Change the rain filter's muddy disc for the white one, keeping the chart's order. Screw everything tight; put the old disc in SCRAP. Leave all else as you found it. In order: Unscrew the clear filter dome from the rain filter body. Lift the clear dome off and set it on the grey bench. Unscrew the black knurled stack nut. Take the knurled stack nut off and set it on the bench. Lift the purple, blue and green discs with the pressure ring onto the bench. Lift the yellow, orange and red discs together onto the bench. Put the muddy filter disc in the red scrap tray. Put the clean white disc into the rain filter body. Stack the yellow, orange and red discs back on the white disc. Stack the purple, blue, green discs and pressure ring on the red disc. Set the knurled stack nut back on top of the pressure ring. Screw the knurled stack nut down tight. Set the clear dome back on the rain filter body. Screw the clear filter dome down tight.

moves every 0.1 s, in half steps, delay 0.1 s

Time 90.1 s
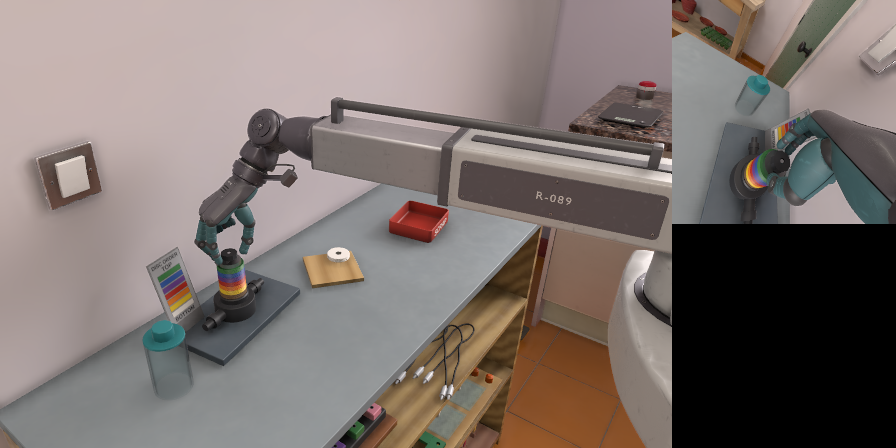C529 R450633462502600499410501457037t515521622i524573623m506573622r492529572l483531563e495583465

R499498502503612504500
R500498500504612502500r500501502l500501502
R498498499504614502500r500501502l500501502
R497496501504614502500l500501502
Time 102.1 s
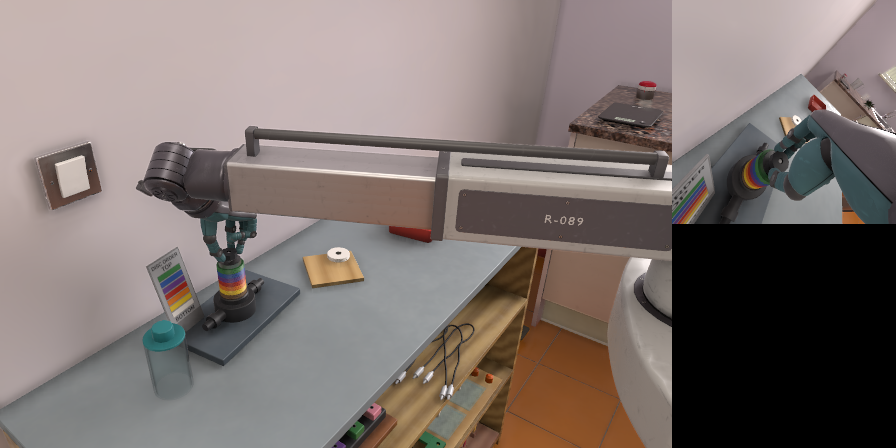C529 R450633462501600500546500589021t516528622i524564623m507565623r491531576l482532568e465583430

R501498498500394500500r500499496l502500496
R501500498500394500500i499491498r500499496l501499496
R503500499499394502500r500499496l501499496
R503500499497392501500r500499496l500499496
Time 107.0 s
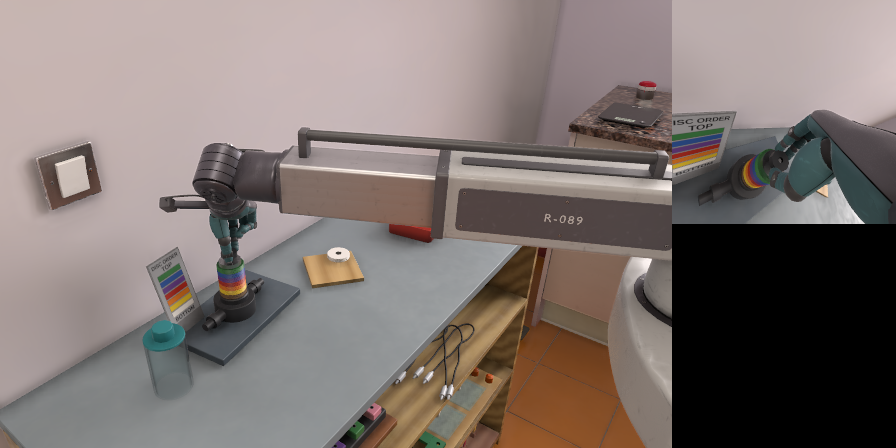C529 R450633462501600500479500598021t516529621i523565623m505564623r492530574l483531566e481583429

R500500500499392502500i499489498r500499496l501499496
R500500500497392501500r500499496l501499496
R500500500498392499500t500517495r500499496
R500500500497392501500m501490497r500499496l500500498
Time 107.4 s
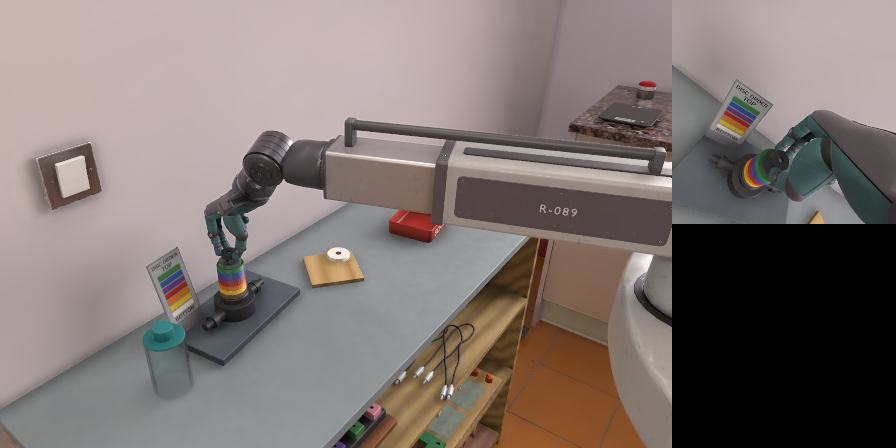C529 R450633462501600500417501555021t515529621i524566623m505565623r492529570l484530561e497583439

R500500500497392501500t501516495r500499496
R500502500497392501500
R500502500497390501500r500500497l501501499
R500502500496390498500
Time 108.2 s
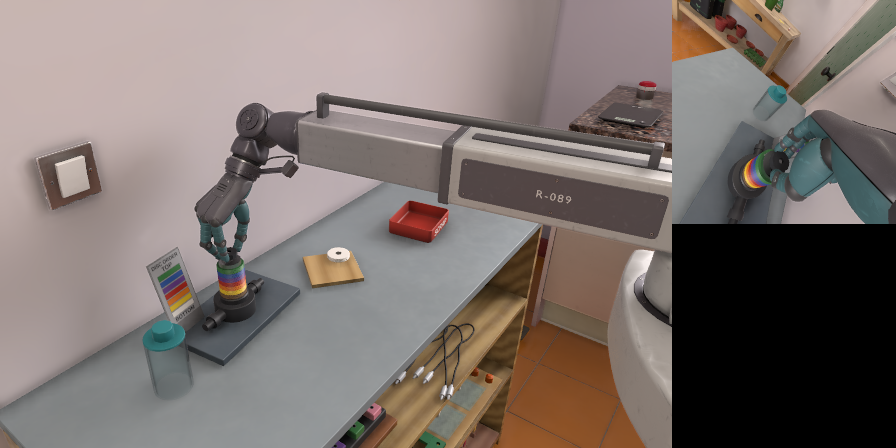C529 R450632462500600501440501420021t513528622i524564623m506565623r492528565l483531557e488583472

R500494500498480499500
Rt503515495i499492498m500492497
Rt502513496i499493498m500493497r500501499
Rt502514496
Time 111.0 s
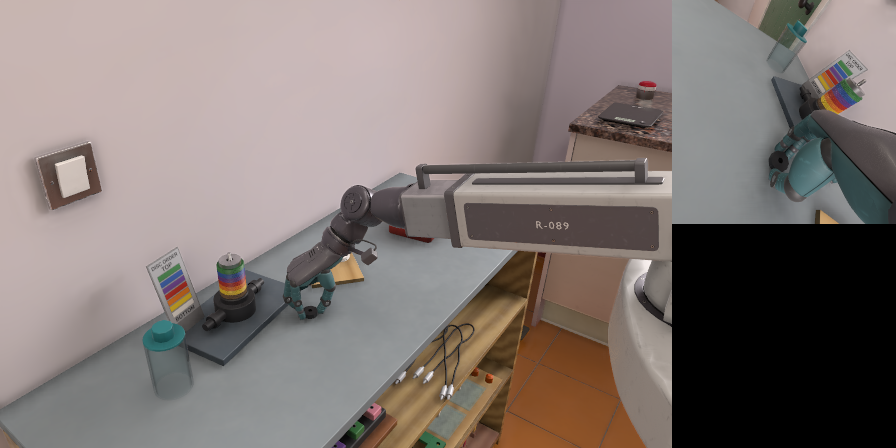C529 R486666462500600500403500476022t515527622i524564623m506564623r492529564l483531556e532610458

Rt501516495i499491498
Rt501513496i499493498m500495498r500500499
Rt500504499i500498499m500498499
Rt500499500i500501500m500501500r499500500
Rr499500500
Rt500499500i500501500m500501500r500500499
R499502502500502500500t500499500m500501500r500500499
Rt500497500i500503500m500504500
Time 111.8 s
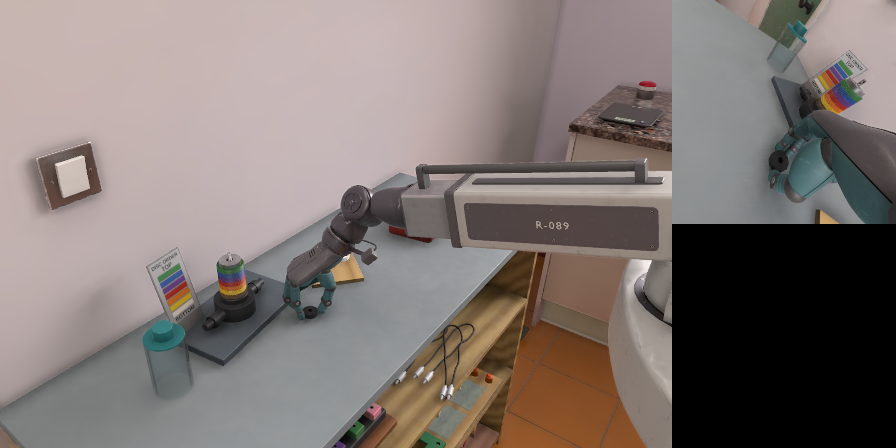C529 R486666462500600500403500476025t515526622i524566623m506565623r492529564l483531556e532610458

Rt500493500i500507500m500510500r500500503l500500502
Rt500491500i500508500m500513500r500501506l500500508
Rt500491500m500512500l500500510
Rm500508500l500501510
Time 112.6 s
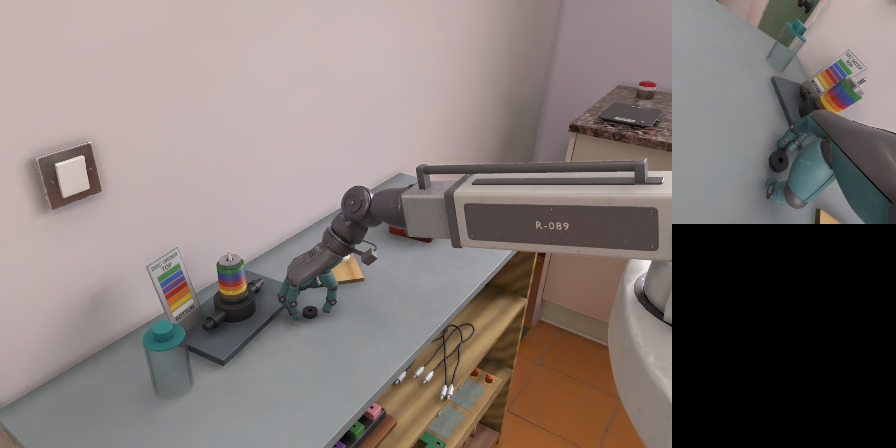C529 R486666462500600500403500477047t515516622i524575623m506580623r492530575l482531568e532610458

Rt500501500m500499500
Rt501508499i499496500m500497499r500500498l501500499
Rt501515497i499493499m500493498r500499496l502499496
R498498499t502518496i499491499m500491498r500499496
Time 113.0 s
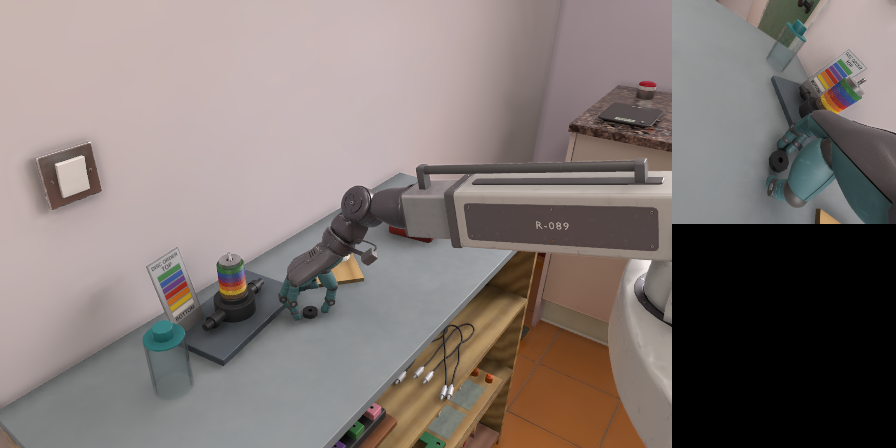C529 R486666462500600500403500477038t515521621i524573623m506575622r491531577l481532570e532610458

R497482501t500496501i500504500m500501501r500500501l500501502
R497466501t499489503i500507501m500505502l500501502
R490446502500504500500t499487503i500507501l500501502
R479430501500510500500t500495501i500503501l500501502
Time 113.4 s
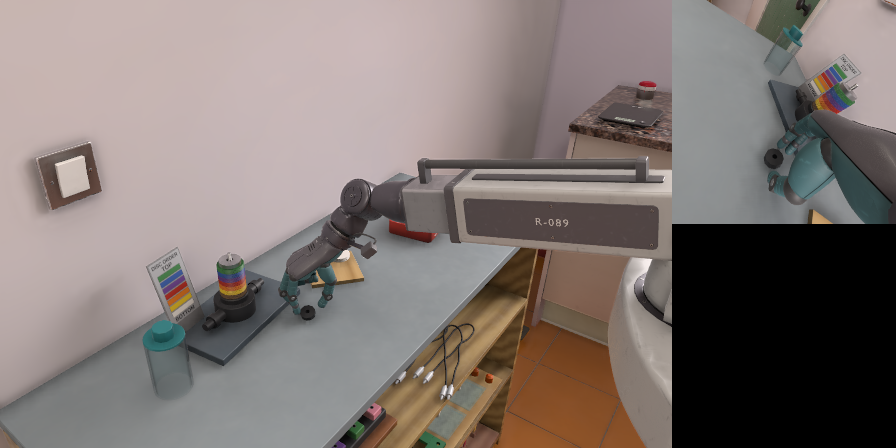C529 R485661462500600500403500477038t515522622i523575623m506574623r491531577l482532569e532608458

R464416501500516500500t500497500i500502500m500503500
R453406500500522500500t500500499i500499500m500501500
R448400502500524500500t500498500i500502500m500503500
R445398500500526500500t500499500i500501500m500501500
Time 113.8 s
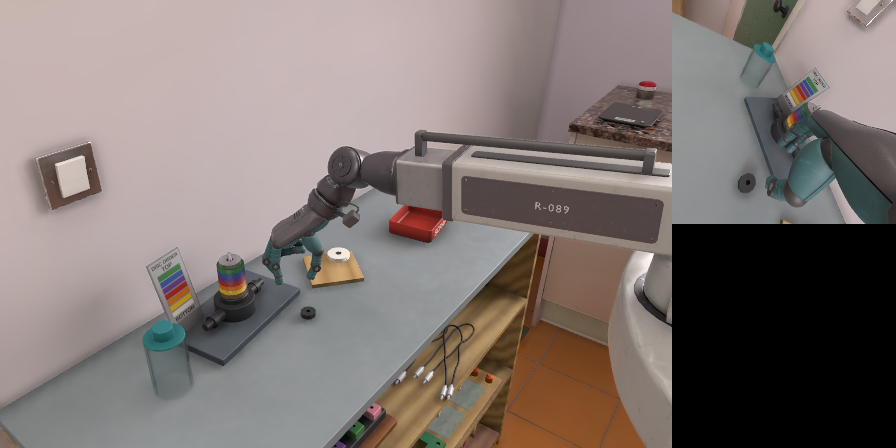C529 R478643462500600500401500490044t515518622i523577623m506577623r491531578l481532570e527594456

R445400503500526500500t500497500i500503500m500503500
R444406502500526500500t500499500i500501500m500501500
R436438500499530502500t500496500i500503500m500504500
R427474500501534503500t500497500m500503500
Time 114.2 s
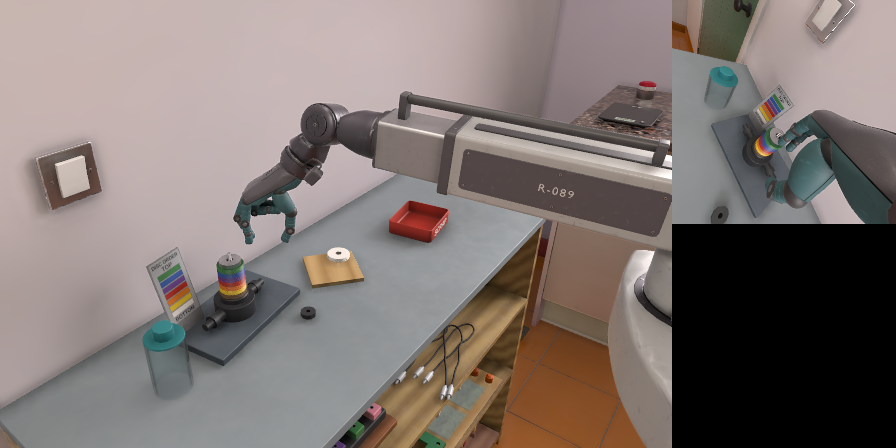C529 R466623462501600500400501509048t515516622i523579623m506579623r491531578l481533570e518576452

R424500501502536501500t500495500i500505500m500505500
R431512500500534500500t500497500i500503500m500502500
R452522499500524500500t500497500i500503500m500503500
R476528499
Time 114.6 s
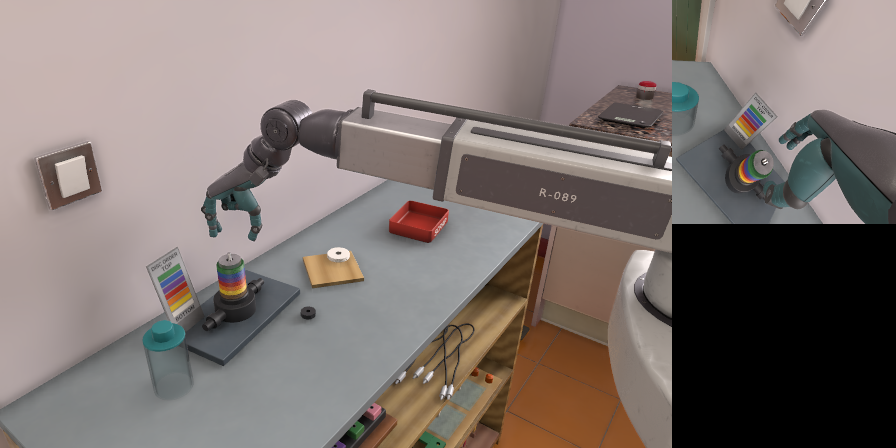C529 R452623462501600499406501533057t515512622i523583623m506584623r491531578l481533570e504574447

R495520502501504503500
hold
R501502503500500500500
hold
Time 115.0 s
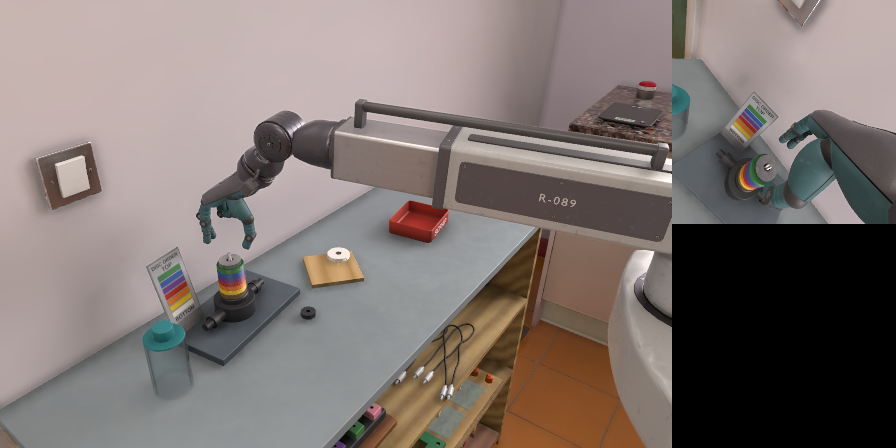C529 R450626462500600500407500536060t515510622i524585623m506585623r491531578l481533570e501578446

R499500502
hold
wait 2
R499518502
R499536502t501505500m500498500r500500499l501500500
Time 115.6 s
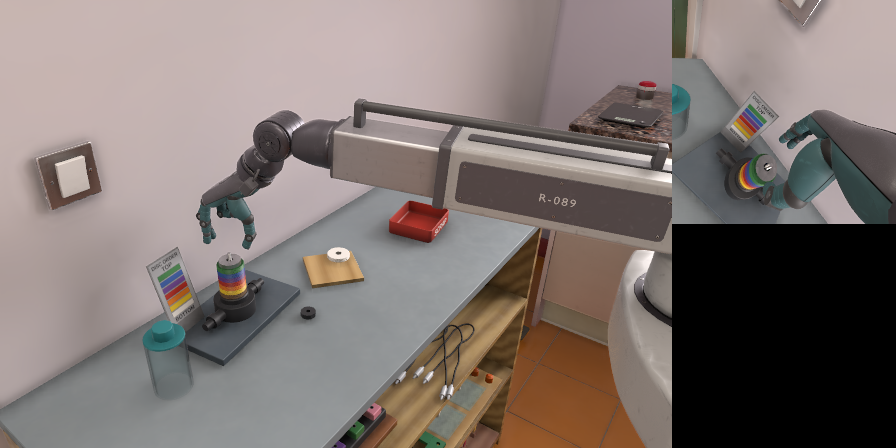C529 R450626462500600500407500536060t515510622i524585623m506585623r491531578l481533570e501578446

R499554502t500501500i500501500m500499500r500501500
R499560502t500501500i500502500
R500552500t500507499i500498500m500496499r500500498l501500499
R500536500t501514498i500494500m500493499r500499496l501499496
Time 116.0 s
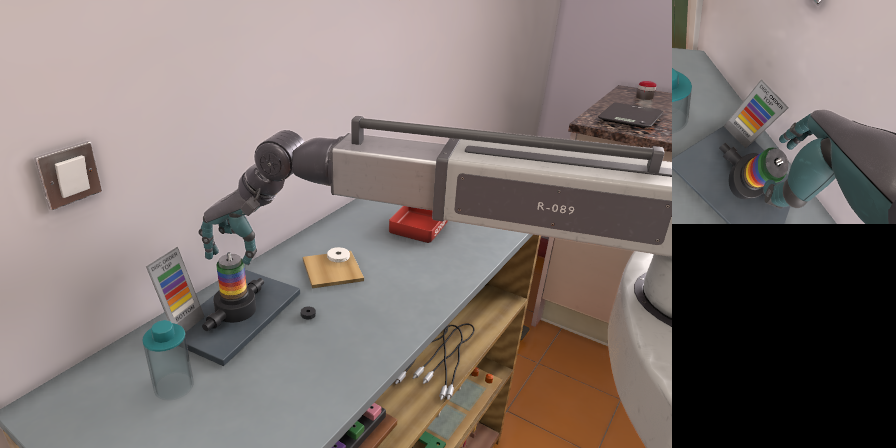C529 R450636462501600500407501536058t515512622i524586623m506584623r491532578l482532570e501586446

R499526502t501517497i499491500m500491499l502499496
R499520502t500492501i500501500m500504501r500500501l500500502
R499514502t500488501m500506501l500501502
Rt500487501i501504499m500506500
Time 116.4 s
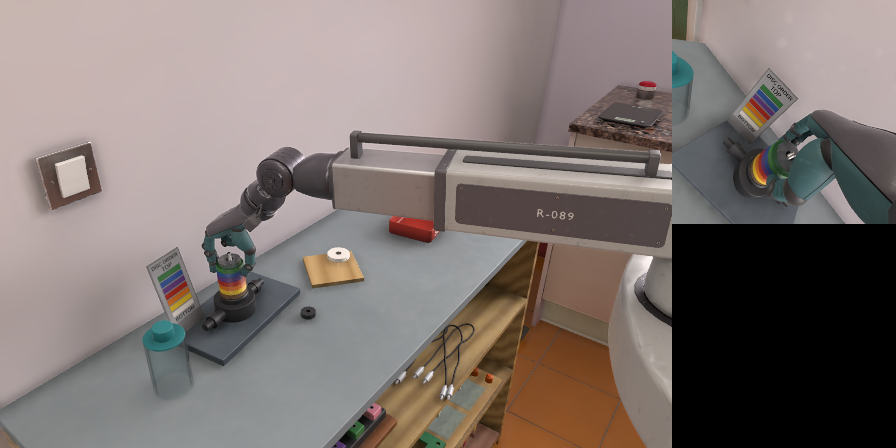C529 R450642462500600500407500536046t515519621i523581623m506580622r492531576l483531567e501591446

Rt500496500m500502500l500501502
Rt500501500
Rt500501500i500498500m500498500
Rt500504500i500494500m500495500l500500501
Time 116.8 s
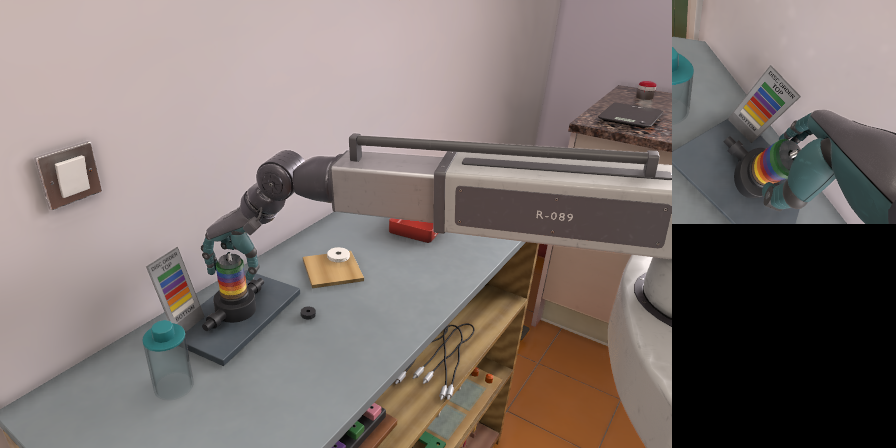C529 R450643462500600500407500536060t515510622i524584622m506585623r491531578l482532570e501592446

Rt500505500i500492501m500495500
Ri500493500m500495500
Ri500495500m500495500
Rt500502500i499500500m500495500
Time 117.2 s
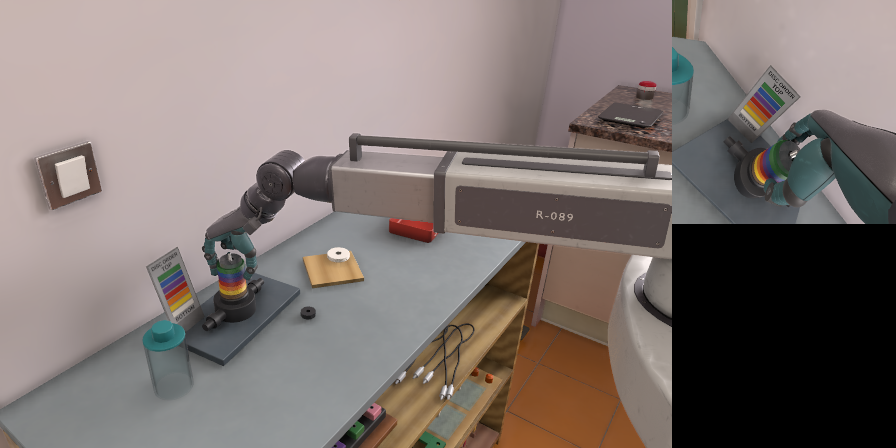C529 R450643462500600500407500536049t515515622i524577623m506579623r491531578l482532570e501592446

Rt500502500i500501500m500495500
Rt500503500m500499500
Rt500502500i500498500m500498500
Rt500509498i499494499m500494498r500499497l501500498
Rt501516496i499491499m500491497r500499496l502499496
Rt501517496i499490499m500490497r500499496
R500496500t501518496i499490499m500489497r500499496l502499496
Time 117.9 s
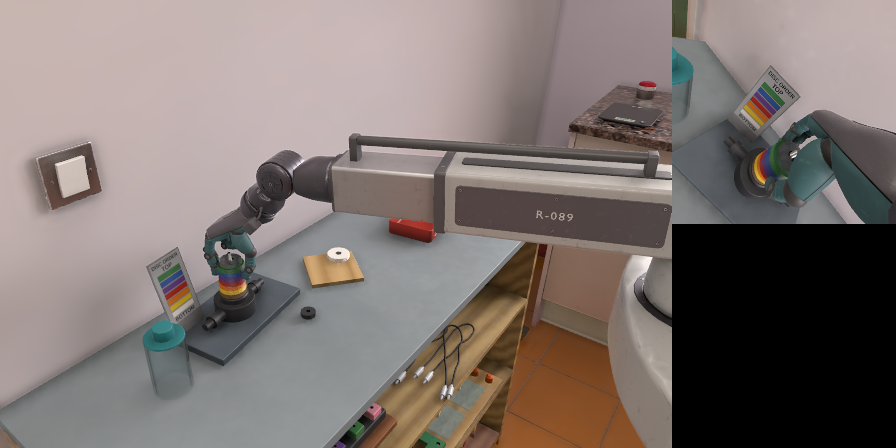C529 R450643462500600500407500536044t515517622i524576623m506576623r492531576l482532568e501592446

R500482500r500499496l501499496
R499466502r500499496l501499496
R499448502m500490498r500499496l501499496
R499436502r500499496l501500496
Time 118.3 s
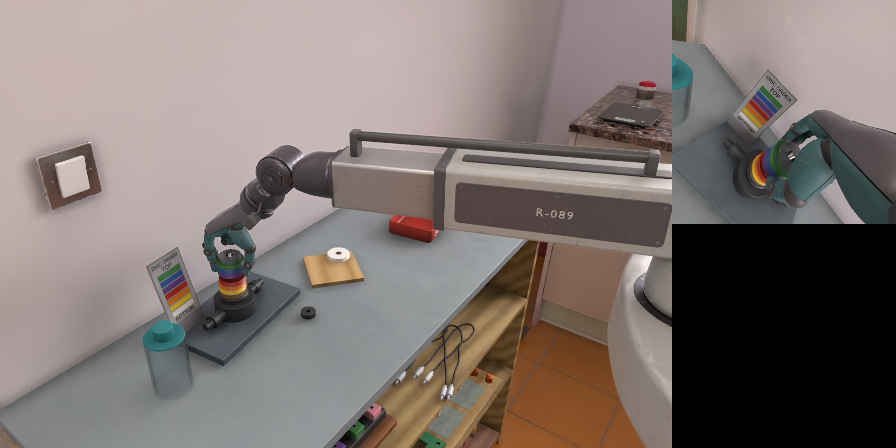C529 R450640462500600500407500536043t515517622i524575623m506575623r492530572l483531563e501589446

R500430500r500499496
R502432496r500499496l500500498
R508448475r500500496l500500498
R514470447
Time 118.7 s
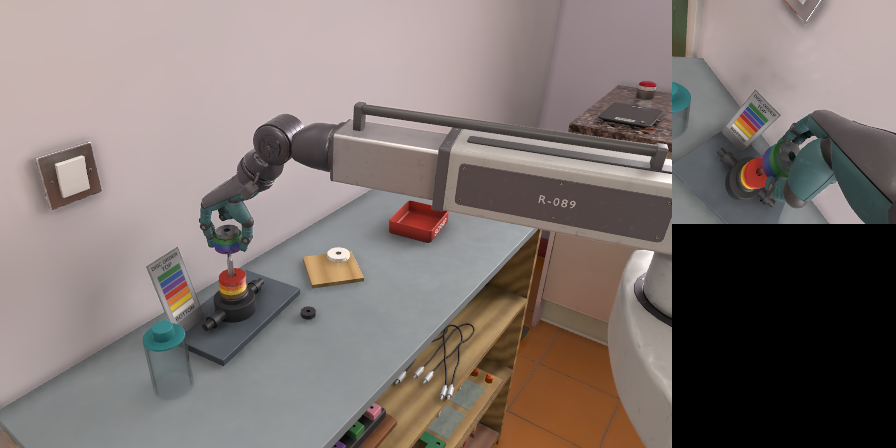C529 R450626461500600500407500536043t515517622i524575623m506575623r492528568l484530559e501577445

R520506425
R524542418500500500500r500500497l500501500
R523568420
R522578426
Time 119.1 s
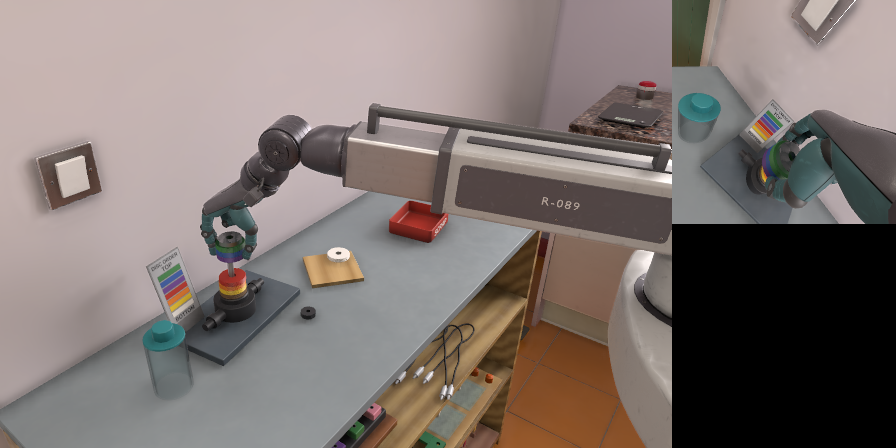C529 R454626448500600500407500536043t515517622i524575623m506575623r492529566l483530557e505578433

R521584428
R521582428
R521580428
R520580430
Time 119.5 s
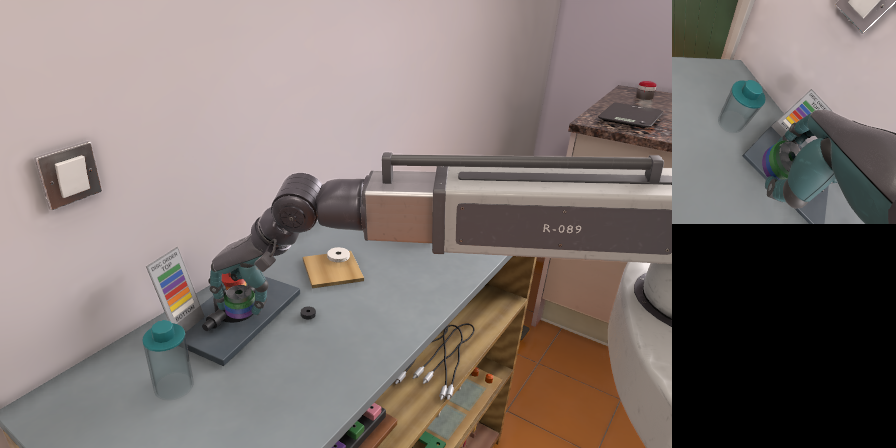C529 R459643432500600500407500536043t515517622i524575623m506575623r492528564l483531557e511592420

R517576442
R513570455
R507552477
R502538492
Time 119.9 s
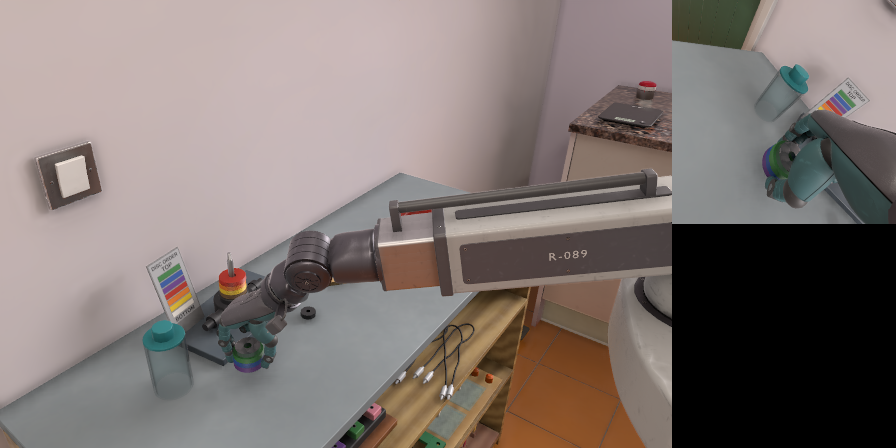C529 R463659419500600500407500536043t515517622i524575623m506575623r492528564l483531557e514605409

R501528503
R501520503
hold
R499502502
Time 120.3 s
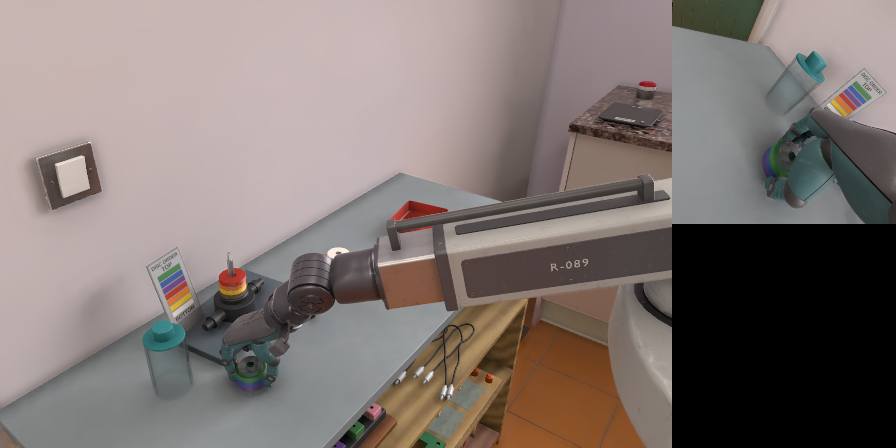C529 R463666418500600500407500536043t515517622i524575623m506575623r492528564l483531557e515610409

hold
hold
R499504502
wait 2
R499506502t501509499i500495500m500495499
Rt500499500i500499500m500499500r500500501
Ri500501500m500501500r500500501
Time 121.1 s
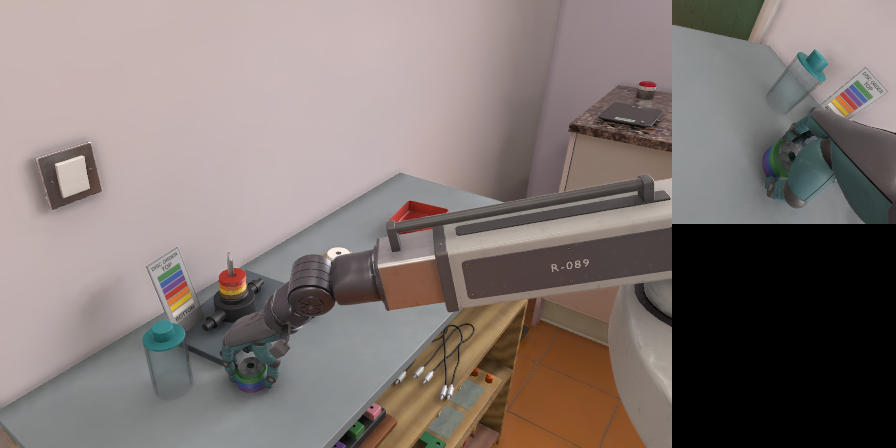C529 R463666418500600500407500536043t515517622i524575623m506575623r492528564l483531557e514610409

Rt500499500m500501500r500500499
Rt500499500i500501500m500502500r500500499
Ri500501500m500502500
Rt500494500i500505500m500506500r500500501
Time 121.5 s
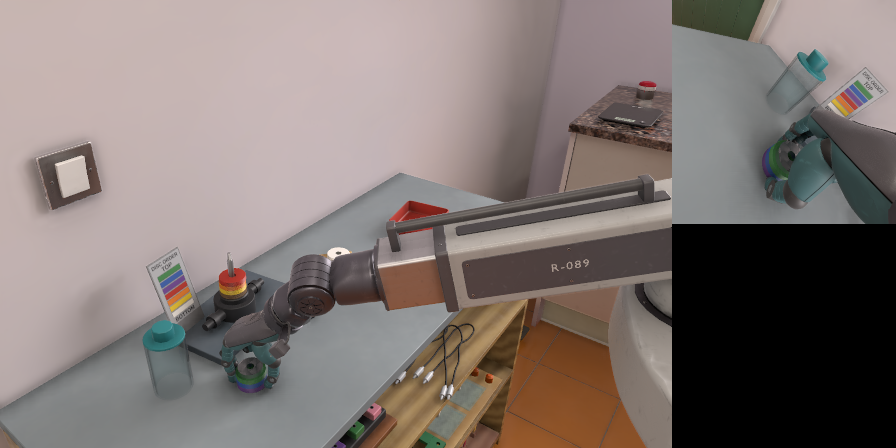C529 R463667418500600500407500536045t515516622i524577623m506576623r492528565l483531557e514610409

Rt500491500i500507500m500511500r500500504l499501504
Rt500490500m500511500r499502509l500500508
Rt500491501m500510500l500500510
R499496502r499501504l500500506
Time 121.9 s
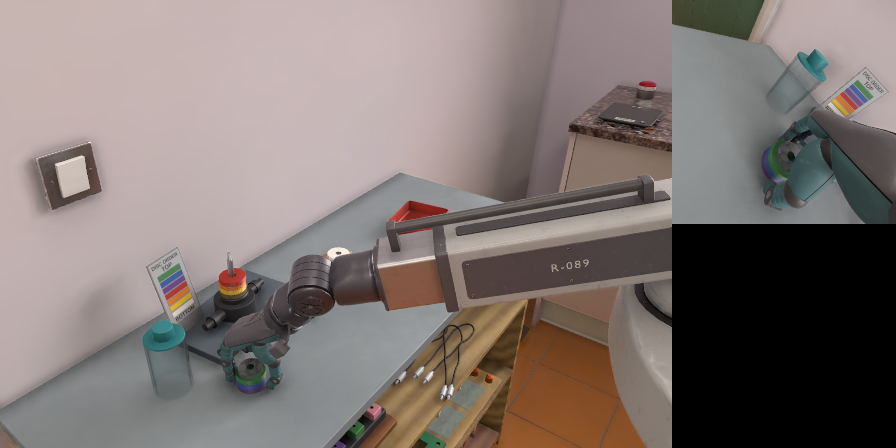C529 R463667418500600500407500536058t515511621i524583623m506584622r492529569l482532561e514611409

R499478502t500498501m500500501r500501505l500501507
R498458504t500502500i500499500m500497500l500501505
R499440506t500511499i499495500m500493500r500500499l500500501
R495430520t500502500i500501500m500498500r500501500l500501502
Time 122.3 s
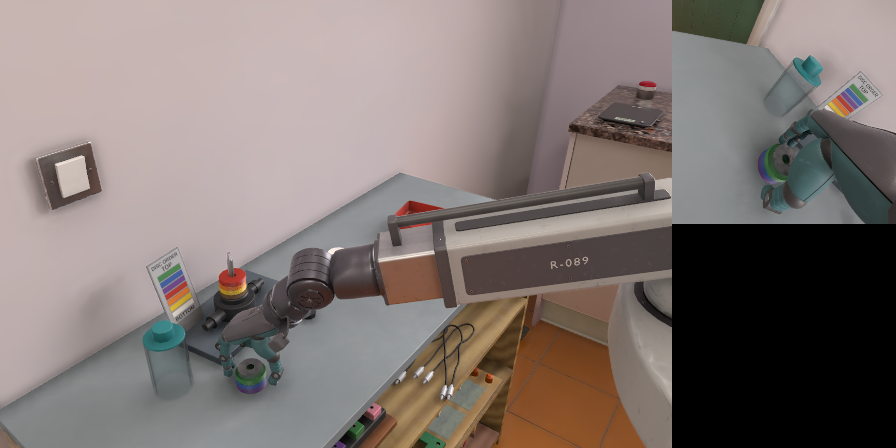C529 R463662418501600500407501536063t515507622i524584623m506588623r492531578l482532569e515607409

R488430539t500503500i499500500m500498500l500501501
R481428558t500498500i500503500m500501500l500501502
R478426574
R475424584t500498500
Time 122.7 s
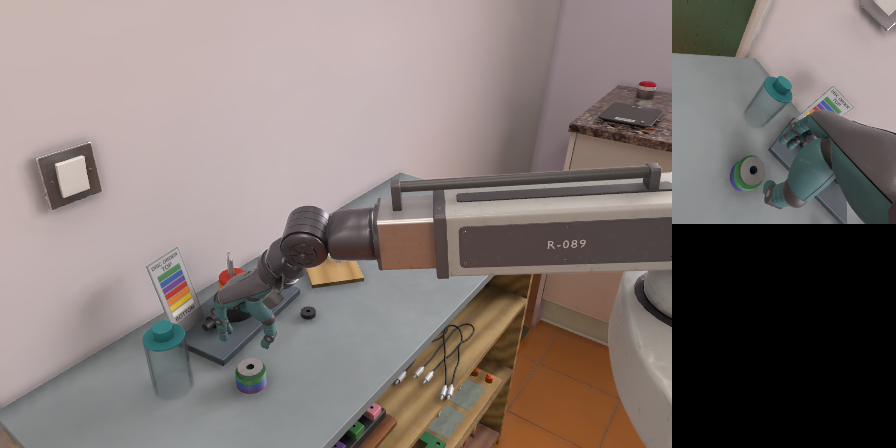C529 R461647425500600500407500536057t515512622i523583623m506584623r492532578l482532570e513595414

R474424587i500501500
R474424587
R474428587
R474444587
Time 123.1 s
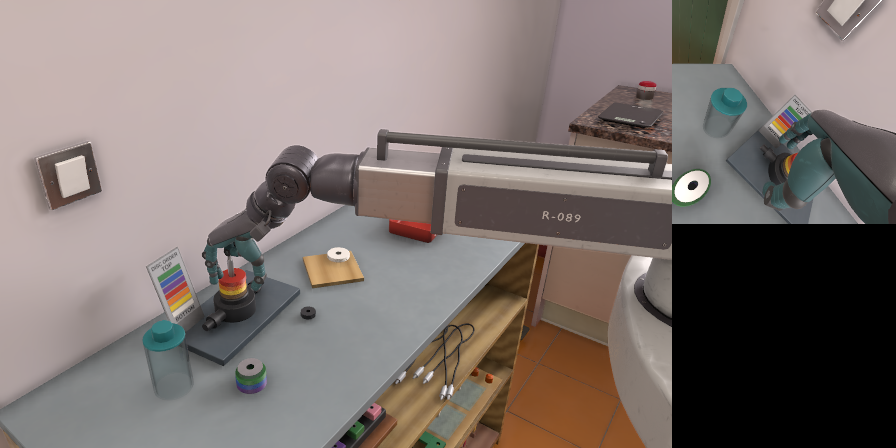C529 R456631442500600500407500536060t515510622i523585623m506585623r492532578l482532570e507582429

R474468590
R477494575
R487518545
R496524518
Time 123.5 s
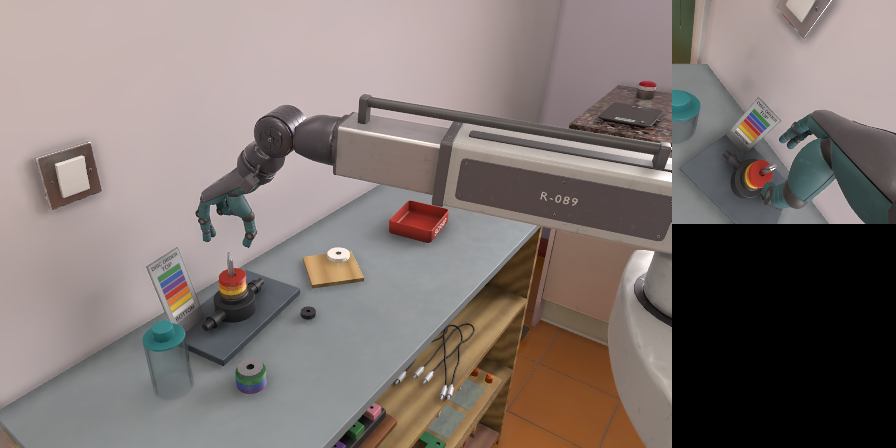C529 R451623459501600500407501536060t515510622i523585623m506585623r492532578l482532570e501575444

hold
R499504502
hold
hold
hold
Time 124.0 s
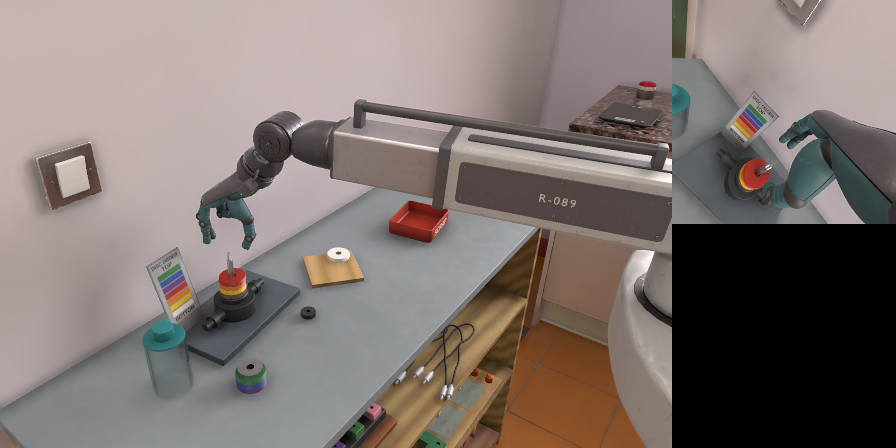C529 R450626462500600500407500536060t515510622i523585623m506585623r492532578l482532570e501578446

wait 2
R500514500
R500532500t500501500i500499500m500499500
R499554502t500505500i500498500m500498500r500499499
R499566502t500501500i500499500m500499500r500499500
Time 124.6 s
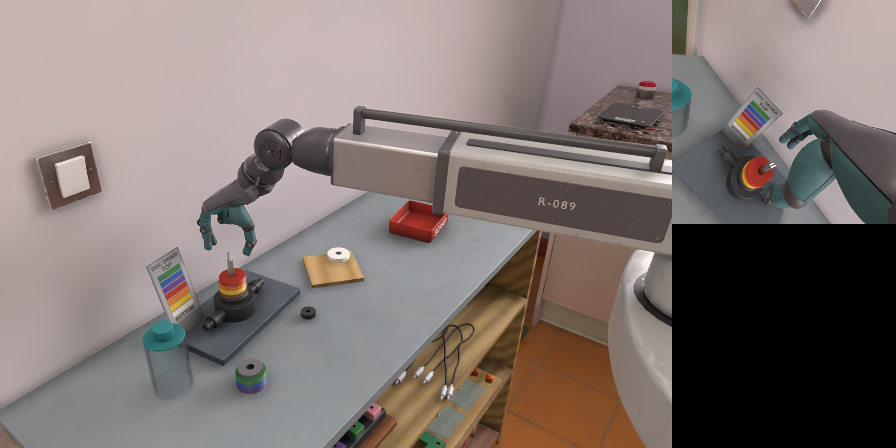C529 R450631462500600500407500536059t515511622i523584623m506585623r492532578l482532570e501580446

R499572502499500502500t500499500
R500566500i500501500
R499550502
R499534502
